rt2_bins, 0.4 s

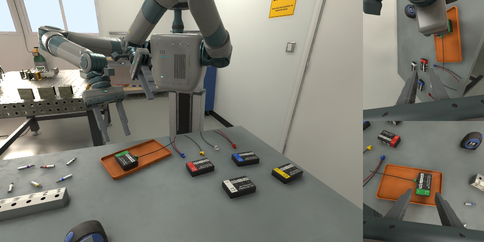R 633 8 89, 25 43 -87, 87 -49 0, 61. L 491 70 208, 48 61 -63, -30 -56 -77, 30. Camera 1085 414 395, -86 -32 -40, -36 93 1

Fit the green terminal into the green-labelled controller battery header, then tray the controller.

0 127 126 143 128 128 128 133 128 128 128 128 128 128 196
